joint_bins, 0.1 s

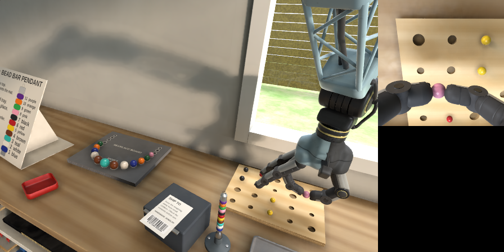R joints 32 63 12 68 -10 51 -110, 824 -345 68, 1 5 -100, 0 100 5, 12, tips 0 -22 158, 30 111 168, 0 14 160, -30 111 168. Torso joints 633. Camera 277 -290 480, 79 42 -44, 48 -88 3

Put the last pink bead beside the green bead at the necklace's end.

124 124 128 135 128 125 133 0 128 128 128 128 128 128 128 128 128 128 128 128 128
